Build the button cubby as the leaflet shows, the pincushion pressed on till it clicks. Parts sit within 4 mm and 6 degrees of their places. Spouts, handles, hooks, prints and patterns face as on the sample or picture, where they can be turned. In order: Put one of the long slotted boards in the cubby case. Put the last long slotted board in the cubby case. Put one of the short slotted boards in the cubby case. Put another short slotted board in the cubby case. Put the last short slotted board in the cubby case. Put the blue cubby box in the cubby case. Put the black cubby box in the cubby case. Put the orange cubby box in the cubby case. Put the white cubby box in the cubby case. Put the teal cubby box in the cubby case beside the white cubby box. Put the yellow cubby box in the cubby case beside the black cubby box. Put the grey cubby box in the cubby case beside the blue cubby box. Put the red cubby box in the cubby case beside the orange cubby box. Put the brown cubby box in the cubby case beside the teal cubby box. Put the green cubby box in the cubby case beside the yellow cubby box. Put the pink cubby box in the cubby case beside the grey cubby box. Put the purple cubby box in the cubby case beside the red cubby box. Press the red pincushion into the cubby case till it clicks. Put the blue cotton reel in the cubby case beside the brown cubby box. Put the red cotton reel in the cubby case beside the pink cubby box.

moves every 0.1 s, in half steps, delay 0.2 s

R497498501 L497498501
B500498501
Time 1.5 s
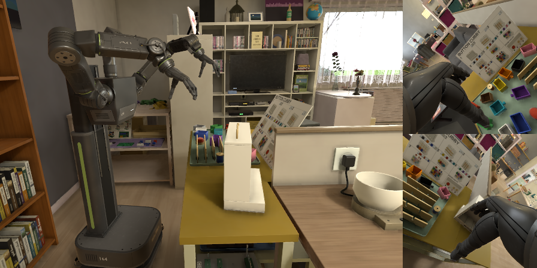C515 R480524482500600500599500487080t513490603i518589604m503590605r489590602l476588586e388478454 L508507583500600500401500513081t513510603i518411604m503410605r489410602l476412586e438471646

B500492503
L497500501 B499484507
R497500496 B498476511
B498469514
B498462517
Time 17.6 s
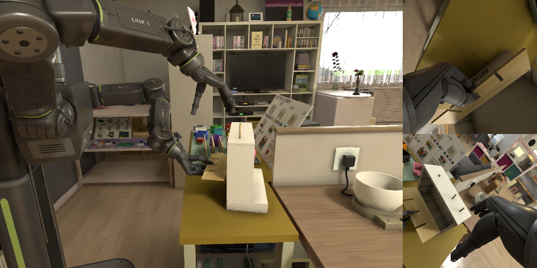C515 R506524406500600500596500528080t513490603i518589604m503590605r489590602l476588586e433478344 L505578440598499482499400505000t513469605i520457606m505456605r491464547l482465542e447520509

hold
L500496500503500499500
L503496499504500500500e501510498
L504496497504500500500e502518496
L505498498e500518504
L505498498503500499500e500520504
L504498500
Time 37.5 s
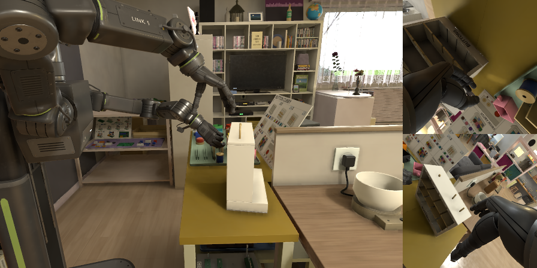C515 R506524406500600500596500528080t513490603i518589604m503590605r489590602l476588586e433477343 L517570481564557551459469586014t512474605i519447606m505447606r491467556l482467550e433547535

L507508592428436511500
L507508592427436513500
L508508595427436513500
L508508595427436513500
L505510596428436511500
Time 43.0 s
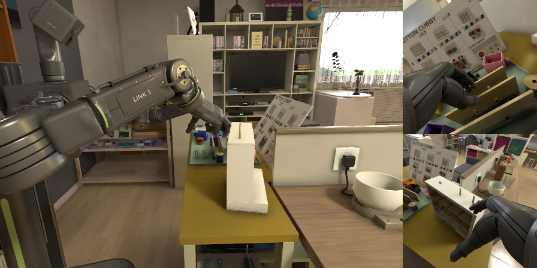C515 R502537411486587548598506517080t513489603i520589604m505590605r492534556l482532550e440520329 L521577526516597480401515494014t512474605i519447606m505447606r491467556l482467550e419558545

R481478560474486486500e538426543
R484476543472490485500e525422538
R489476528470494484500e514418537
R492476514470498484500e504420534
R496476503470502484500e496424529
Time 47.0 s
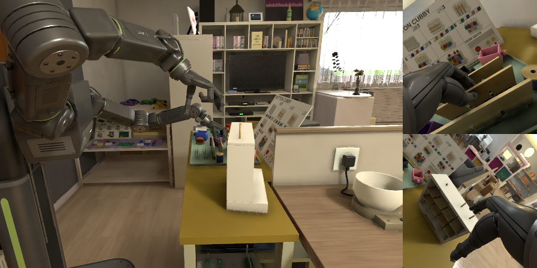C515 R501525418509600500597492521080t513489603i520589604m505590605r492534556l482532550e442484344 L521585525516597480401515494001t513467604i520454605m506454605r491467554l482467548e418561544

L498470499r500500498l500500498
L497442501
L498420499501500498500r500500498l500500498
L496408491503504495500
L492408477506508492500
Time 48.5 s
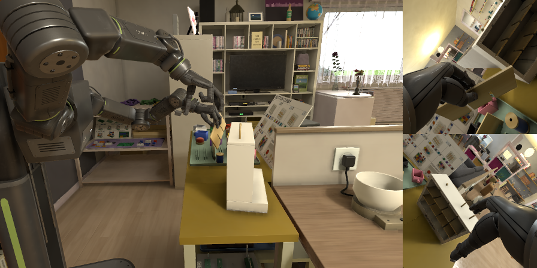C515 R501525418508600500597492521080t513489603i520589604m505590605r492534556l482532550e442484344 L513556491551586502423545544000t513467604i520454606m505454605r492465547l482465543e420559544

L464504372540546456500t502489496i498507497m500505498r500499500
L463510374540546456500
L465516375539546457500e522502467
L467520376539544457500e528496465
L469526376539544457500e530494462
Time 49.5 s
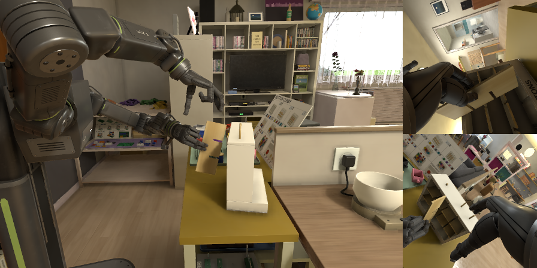C515 R501525418509600500597492521080t513489603i520589604m505590605r492534556l482532550e442483344 L500560434593536489502523597000t513467604i520455605m506454605r492464547l482465543e429562528

L518540487517520482500
L516528500511514488500
L508516502
hold
hold
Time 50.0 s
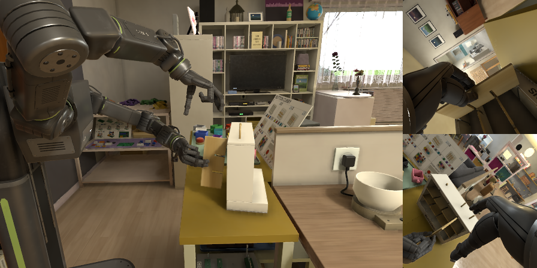C515 R501525418508600500597492521080t513489603i520589604m505590605r492534556l482532550e442483344 L503569425595521475525503597000t513467604i520455605m506454605r492464547l482465543e434558525

hold
hold
R497498501
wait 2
L499498502499500497500
L500498500496500495500
L503500499495500493500
L503500499492500489500
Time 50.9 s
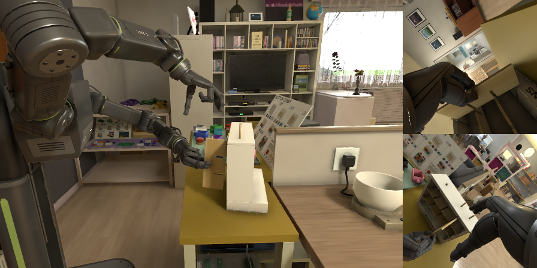C515 R501525418509600500597492521080t513489603i520589604m505590605r492534556l482532550e442484344 L503570425594520474526502597000t513467604i520455605m506454605r492464547l482465543e434558524

L504500500492500489500
L504500500492500489500
L506498501
L504498500
L506498501i499506498m499506497
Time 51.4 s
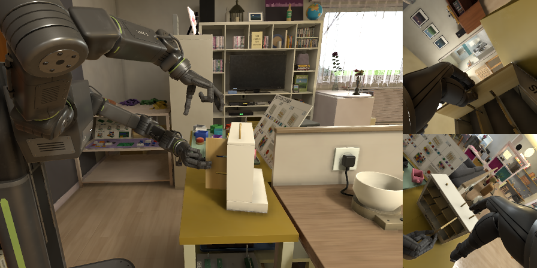C515 R501525418509600500597492521080t513489603i520589604m505590605r492534556l482532550e442484344 L504570425596513473526506596000t513467604i520455605m506454605r492464547l482465543e431564523

L509498500498500499500
L509498500
L507498499
hold
hold
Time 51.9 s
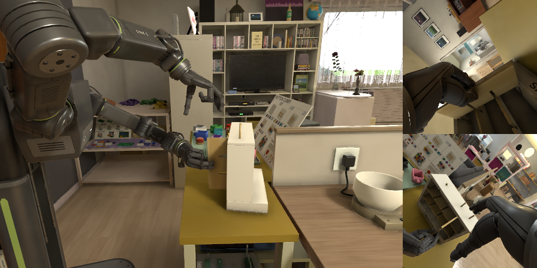C515 R501525418509600500597492521080t513489603i520589604m505590605r492534556l482532550e442484344 L507570424596511473526507596000t513467604i520455605m506454605r492464547l482465543e431565521

hold
L499496502
L502498501
L504498500
L504498500
hold
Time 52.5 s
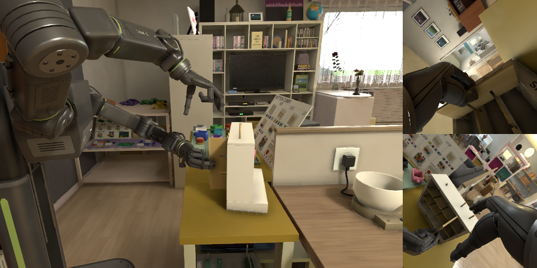C515 R501525418509600500597492521080t513489603i520589604m505590605r492534556l482532550e442484344 L507570424596511473526507596000t513467604i521455605m506454605r492464547l482465543e431565521

hold
hold
hold
hold
hold
hold
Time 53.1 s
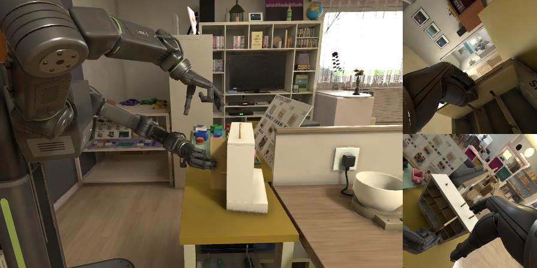C515 R501525418509600500597492521080t513489603i520589604m505590605r492534556l482532550e442484344 L508570424596511473526507596000t513467604i521455605m506454605r492464547l482465543e432564520

hold
L504498502t501491497i498505498m499505497
L511496501501500503500t501492497
L522496498m499504498
L531498496t501493498i499504498
L531498496
L524498497t501493498
L514498499i499503499
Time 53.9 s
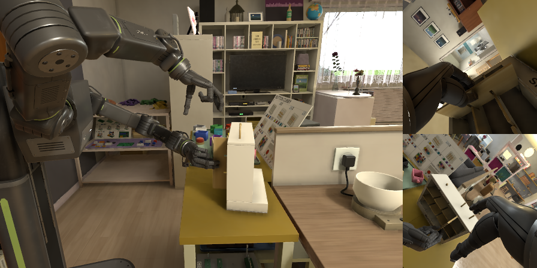C515 R501525418509600500597492521080t513489603i520589604m505590605r492534556l482532550e442484344 L512570424596512473526507596001t513468604i520455605m505454605r492464547l482465543e434561518

Lt501494498r500500501
Ll501501501
Lm500503499
Lt500494498
Lt500495499i500503499
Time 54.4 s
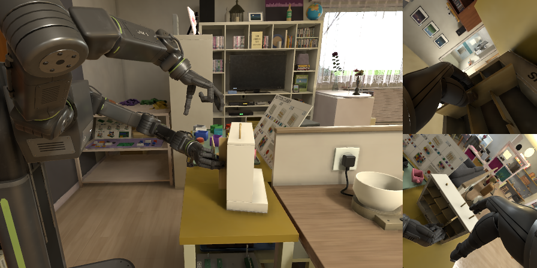C515 R501525418509600500597492521080t513489603i520589604m505590605r492534556l482532550e442484344 L515570423596512473526507596001t513468604i519454605m505454605r492464548l482466544e435560517

Lt500498500i500501500m500501500
Lt500501500i500499500m500499500
Lt500501500
Lt500502500i500498500m500498500
Lt500503500i500497500m500497500
Li500497500
Li500497500m500497500r500500501l500500501
Lr500501504l500500503
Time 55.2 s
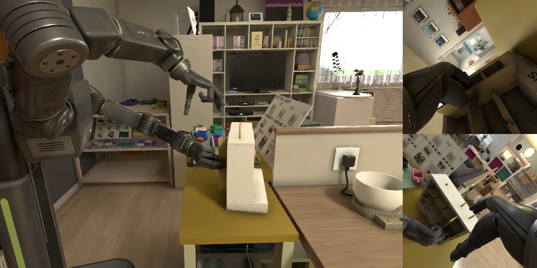C515 R501525418508600500597492521080t513489603i520589604m505590605r492534556l482532550e442484344 L515570423596512473526507596007t513471605i520452605m505451606r492464548l482466544e435560517

Lt500501500i500498500l500501502
Lr500500503
Lr499500502l500502503
L496500503
L492500502r500500502
L487498502
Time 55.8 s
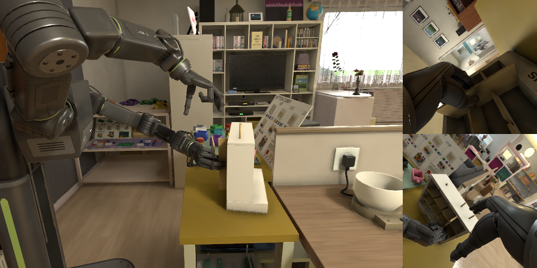C515 R501525418509600500597492521080t513489603i520589604m505590605r492534556l482532550e442484344 L515570423596512473526507596012t513473605i520448605m505448606r492465553l482467547e435560517

L475498505r500500501l500499501
L462498507r500501501
L461498504504500502500
L470496497506502506500
L485496490509502509500
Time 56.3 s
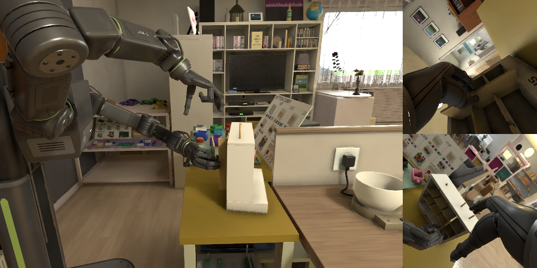C515 R501525418508600500597492521080t513489603i520589604m505590605r492534556l482532550e442484344 L510570424596512473526507596012t513473605i520448605m505448606r492466555l482467550e434562519

L497498485511500513500
L512498486
L525498491
L532496495
L537496495
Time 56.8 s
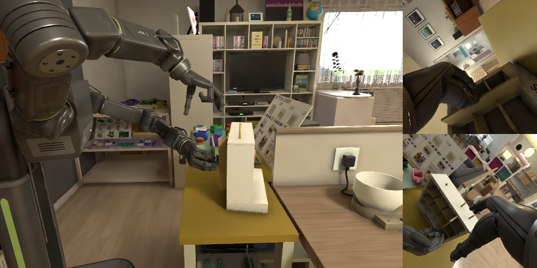C515 R501525418508600500597492521080t513489603i520589604m505590605r492534556l482532550e442484344 L509570422594520474526502597011t513472604i520448605m505448606r492466555l482467550e437555520

L531498496t499501500
L522498496
L512498499
Lt499501500
hold
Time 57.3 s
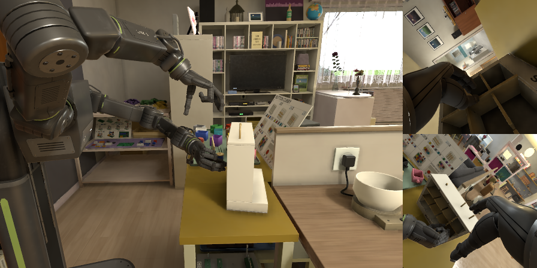C515 R501525418508600500597492521080t513489603i520589604m505590605r492534556l482532550e442484344 L516570420594520474526502597012t513473604i520448605m505448606r492466555l482467550e440551516

hold
L491494504499500502500t499502501i500499500m500499500
L484490512497498505500
L477486535489490512500t500501500
L477486560479482523500
L481492590466470534500
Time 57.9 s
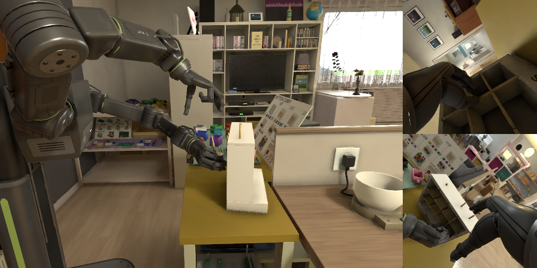C515 R501525418508600500597492521080t513489603i520589604m505590605r492534556l482532550e442483344 L515569421594521474526503597014t512475605i520448605m505448606r492466555l482467550e440551517

L490498612458464544500
L495504627453458550500
L497506632452456551500
L499506633450456550500
L499506633450456550500
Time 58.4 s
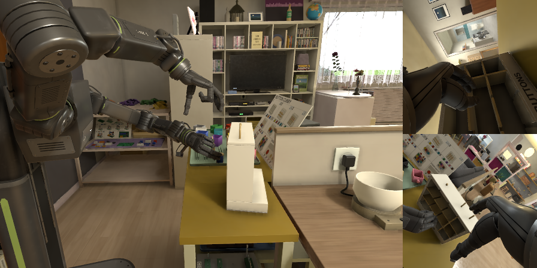C515 R501525418508600500597492521080t513489603i520589604m505590605r492534556l482532550e442484344 L512569444589545488496534594014t512474604i520447605m505448606r492466555l482467550e427562532

L500508634451456553500
L500508634451456553500
L500508634451456553500
L500508634452454551500
L500508636452454551500
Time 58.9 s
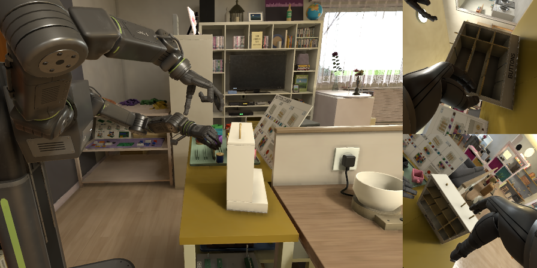C515 R501525418508600500597492521080t513489603i520589604m505590605r492534556l482532550e442484344 L512571470569572492454553571014t512474604i520447605m505448606r492466555l482467550e418565541

L500510636452456551500
L501510637452456551500
L501510637452456551500
L501510632453458550500
L500508623457460547500e495470522
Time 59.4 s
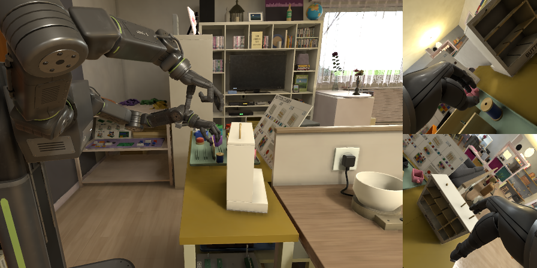C515 R501525418509600500597492521080t513489603i520589604m505590605r492534556l482532550e442484344 L512574500540589480415545529014t512474604i520447605m505448606r492466555l482467550e410562550

L499506599466468538500
L497504569476478528500
L498502538488488514500
hold
hold
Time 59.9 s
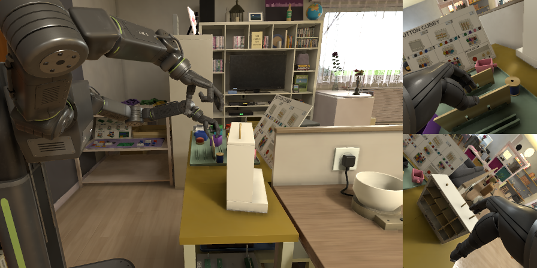C515 R501525419509600500597492521080t513489603i520589604m505590605r492534556l482532550e442484344 L511577524518590460402517494014t512474604i520447605m505448606r492466555l482467550e408556555

L498498499500500500500
hold
hold
L498508499
L496518498
L496530498
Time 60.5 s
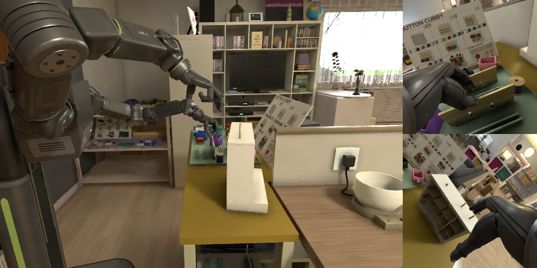C515 R501525418509600500597492521080t513489603i520589604m505590605r492534556l482532550e442484344 L512577526516590459401514492014t512474604i520447605m505448606r492466555l482467550e409556555

L495536497500498500500
L496536498
L496528498t500497500i500503500m500504500
L498516499t500495500i500505500m500506500
hold
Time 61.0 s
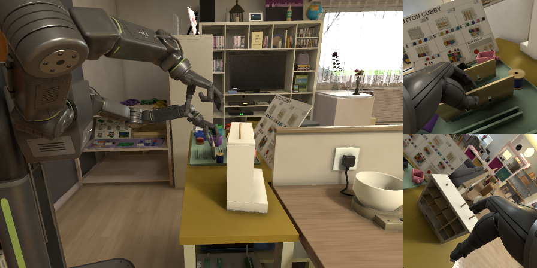C515 R501525418509600500597492521080t513489603i520589604m505590605r492534556l482532550e442484344 L511584526517589459401514491014t512474604i520448605m505448606r492466555l482467550e407559554

Lt500495500i500505500m500506499
Lt500495500i500505500m500506499
Li500505500m500503500
Lt501497499i500501499m500502499
Lt501493497i499502498m499503497r500500499l501500499
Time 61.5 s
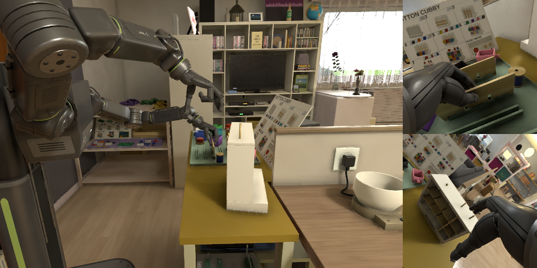C515 R501525418509600500597492521080t513489603i520589604m505590605r492534556l482532550e442484344 L511585526517590459401514491002t512469605i520454606m506455606r492466555l482467550e407559554

Lt502488495i499504497m499506496r500500497l501500498
L498498499t501487495i499505498
Lt501489496l501500498
Lr500500498l501500498
L498496499r500500498
L498484499r500500498l500500498
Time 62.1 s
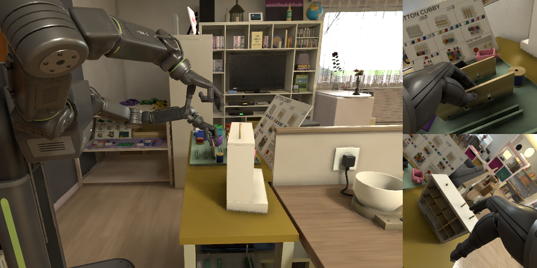C515 R501525418509600500597492521080t513489603i520589604m505590605r492534556l482532550e442484344 L511585526517590459401514491001t512468604i520455605m505455605r492466552l483467547e407559554

L498470499
L498442499r500500498l500500498
L498420499
L497410489505504496500
L494414474510512490500r500499498l500499499
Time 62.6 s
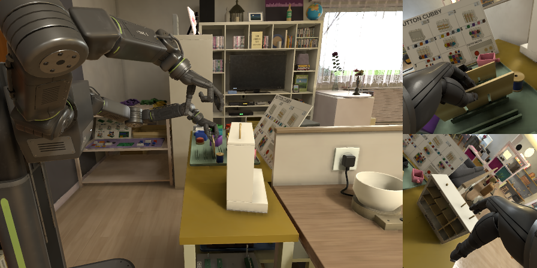C515 R501525418509600500597492521080t513489603i520589604m505590605r492534556l482532550e442484344 L511577526517590459401514491001t512468604i520455605m505455605r492466549l482467544e408556555

L488438441521526477500
L484462412533538463500
L480486385543550453500e498512495
L478498372549556447500
L476504367552558446500
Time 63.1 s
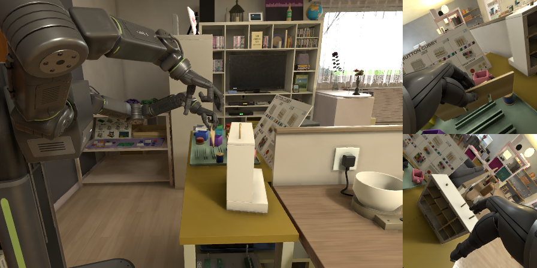C515 R501525418509600500597492521080t513489603i520589604m505590605r492534556l482532550e442484344 L510565515525592469405529510001t512468604i520455605m505455605r492466548l482466544e409554555

L475508364553560444500r499499499l500499499
L475510364553560444500
L475510364553560444500
L476510367553560444500
L475510369553560444500
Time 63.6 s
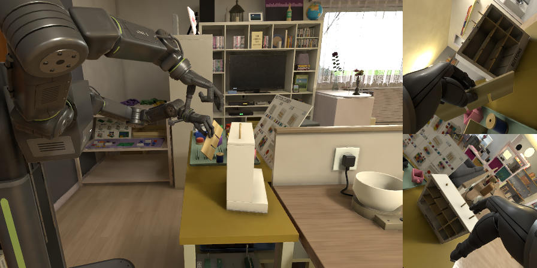C515 R501525418508600500597492521080t513489603i520589604m505590605r492534556l482532550e442484344 L506566486554583488439548563001t512468604i520455605m505455605r491465547l482465543e411558552

L477510370553560444500
L479510371553560444500
L481510374549558447500
L487512384547554450500
L500510407537542461500
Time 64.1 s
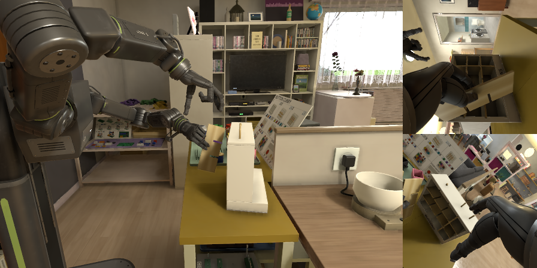C515 R501525418509600500597492521080t513489603i520589604m505590605r492534556l482532550e442484344 L502568457580559486495529595001t512468604i520455605m505455605r491465547l482465543e420557544

L515510433527530471500
L524508463515516485500
L525504484
hold
hold
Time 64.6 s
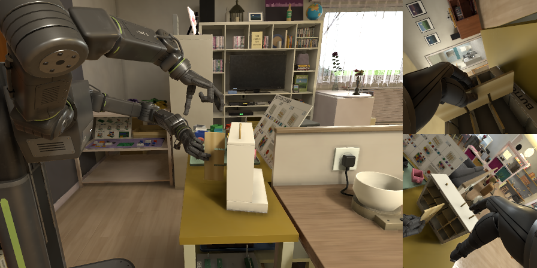C515 R501525418509600500597492521080t513489603i520589604m505590605r492534556l482532550e442484344 L504570440587542476525505597001t512468604i520455605m505455605r491465547l482465543e432548535

L499500502500500500500
hold
hold
L497498501
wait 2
L496498500
hold
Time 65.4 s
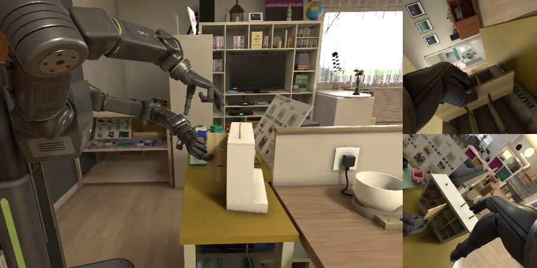C515 R501525418509600500597492521080t513489603i520589604m505590605r492534556l482532550e442484344 L506570439587542476525504597001t512468604i520455605m505455605r491465547l482465543e434546534

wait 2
L499498502
L500498500499502497500
L504498502
L504498500500504496500
L506498501
L505498498
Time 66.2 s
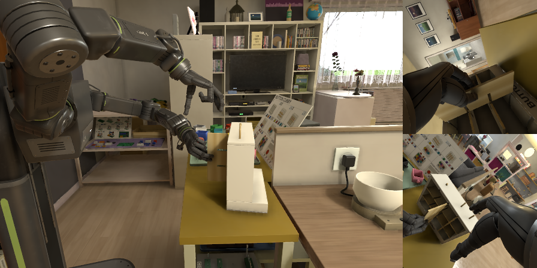C515 R501525418509600500597492521080t513489603i520589604m505590605r492534556l482532550e442484344 L506570439588541475526504596001t512468604i520455605m505455605r491465547l482465543e434545534

L507498499
L509498500
L509498500
L505498498
L503498499
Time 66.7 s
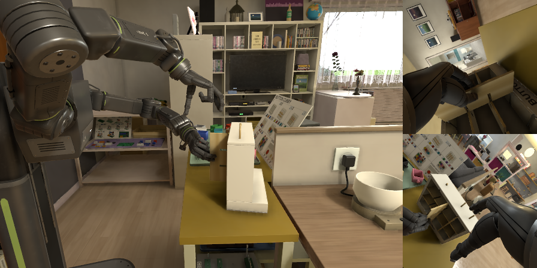C515 R501525418509600500597492521080t513489603i520589604m505590605r492534556l482532550e442484344 L508570439588540474527504596001t512468604i520455605m505455605r491465547l482465543e435543533

hold
Lt500489496r500499500
hold
hold
L502498501t499491497m500505498
L507498499t499492497i499504498
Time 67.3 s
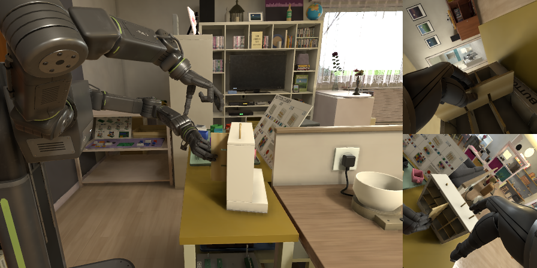C515 R501525418509600500597492521080t513489603i520589604m505590605r492534556l482532550e442484344 L509570439588540474527504596000t512468604i520455605m505455605r491464547l482465543e436542533

L515500497t499493497
L522500496t499493498i499503499m500504498
L528500495
L530498496t500493498r500500501l500500501
L527498496m499503499
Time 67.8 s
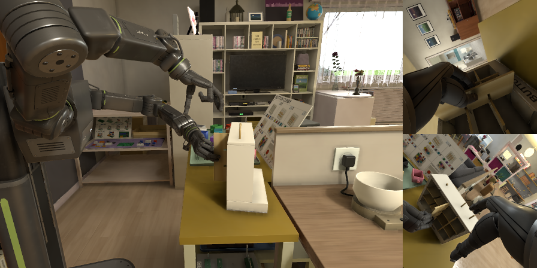C515 R501525418509600500597492521080t513489603i520589604m505590605r492534556l482532550e442484344 L513570438588540474527504596001t512468604i520455605m506455605r491464547l482465543e438538530

L522498498
Lt499494498
hold
hold
hold
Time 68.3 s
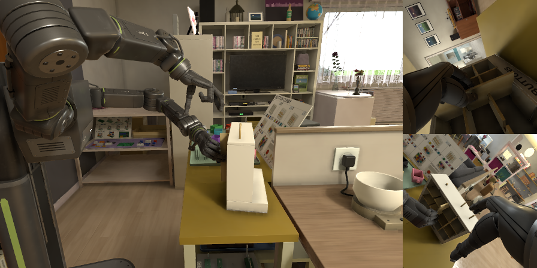C515 R501525418509600500597492521080t513489603i520589604m505590605r492534556l482532550e442484344 L517570437588540474527504596001t512468604i520454605m505454605r491464548l481465544e441531527

Lt500497499i500501499m500502499
Lt501500500i501500500m500501500
Lt500501500i500499500m500499500
Lt500502500i500498500m500498500
Lt499502500i500498500m500497500
Lt500503500i500497500m500497500
Lt500502500i500497500m500496500r500500501l500500501
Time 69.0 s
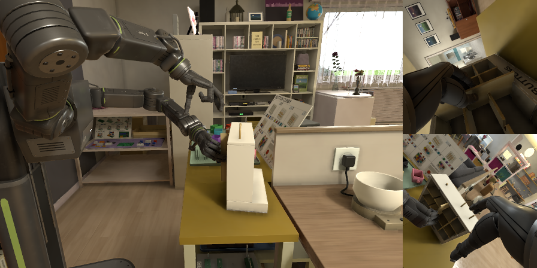C515 R501525418509600500597492521080t513489603i520589604m505590605r492534556l482532550e442484344 L517570437588540474527504596005t512470604i520452605m505453606r491464548l481465544e441531527

Li500497500r500501504l500501503
Lr500500503l501502504
Lr500502505l501502504
Lt500501500l500500502
Ll500500501
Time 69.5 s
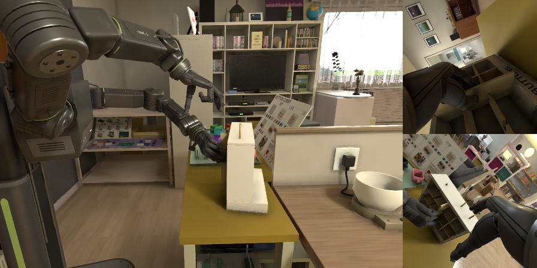C515 R501525418509600500597492521080t513489603i520589604m505590605r492534556l482532550e442484344 L517570437588540474527504596011t512472604i520449605m505449606r491465552l482467547e441531527

L491498500r500500502l500500501
L483498502
L470498504
L460498508l501500501
L459498501499500502500
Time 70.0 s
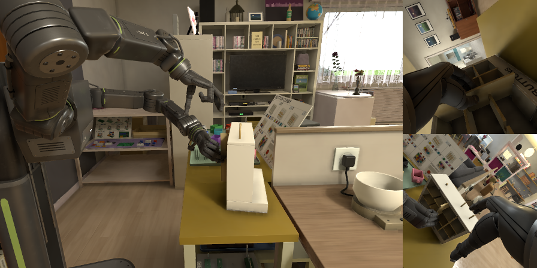C515 R501525418508600500597492521080t513489603i520589604m505590605r492534556l482532550e442484344 L515570438588540474527504596012t512473604i520449605m505449606r492466555l482467549e440535529

L471498491499498502500
L490496485
L510498485499498502500
L528498490
L536500492
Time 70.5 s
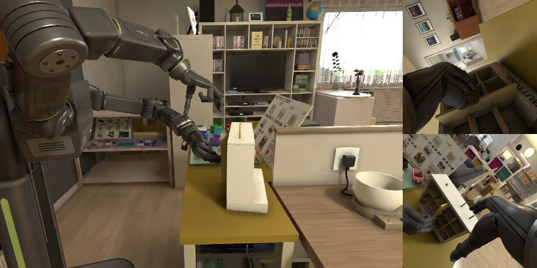C515 R501525418509600500597492521080t513489603i520589604m505590605r492534556l482532550e442484344 L511570436587541475526504597012t512473604i520449605m505449606r492466555l482467550e437542530

L537498495
L530500496
L520498497
hold
hold
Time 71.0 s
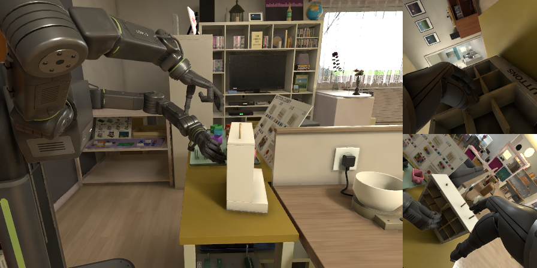C515 R501525418509600500597492521080t513489603i520589604m505590605r492534556l482532550e442484344 L518570435587542475526505597012t513473604i520449605m505449606r492466555l482467550e441535525

Lt499501501
hold
hold
L486498501t499502500i500499500m500499500
L477498506499498502500
L465496522494492508500
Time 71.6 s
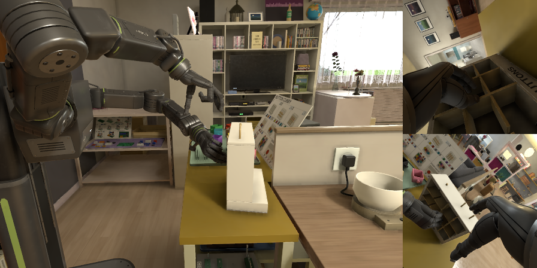C515 R501525418509600500597492521080t513489603i520589604m505590605r492534556l482532550e442484344 L518569435587542475526505597012t513473605i520449605m505448606r492466555l482467550e442533524

L466494546485484515500
L481498578471470528500t500499500
L500502605461458538500t500499500
L518506623454448548500
L527506631451444553500
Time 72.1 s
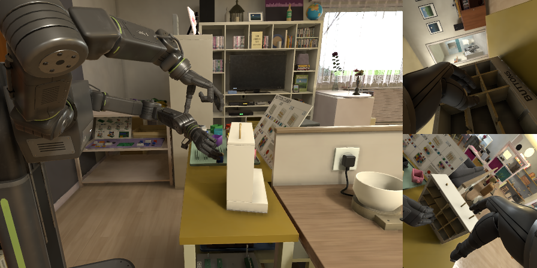C515 R501525418509600500597492521080t513489603i520589604m505590605r492534556l482532550e442484344 L514570446583552482508521597014t512474605i520448605m505448606r492466555l482467550e433548534

L530508634448444554500
L530508634448444554500
L529510636449442552500
L529508636449442552500
L530508639451442553500
